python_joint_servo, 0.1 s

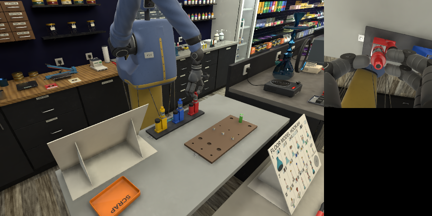R joints 132 -1 -126 126 -39 16 -81, 510 108 139, 0 0 -100, 36 -93 0, 27, tips 0 -26 159, 15 24 160, -15 24 160. Torso joints 688. Base. Camera 1379 -538 640, -80 37 -48, 44 89 -5
arm.servo_j([2.306, -0.010, -2.199, 2.197, -0.675, 0.283, -1.411])
arm.gripper.move(0.027)
arm.move_thumb(0.000, -0.026, 0.159)
arm.move_index(0.015, 0.024, 0.160)
arm.move_middle(-0.015, 0.024, 0.160)
torso.move(0.688)
base.move(0.000, 0.000, 0.000)

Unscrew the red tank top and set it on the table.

arm.servo_j([2.279, 0.009, -2.172, 2.196, -0.718, 0.278, -1.001])
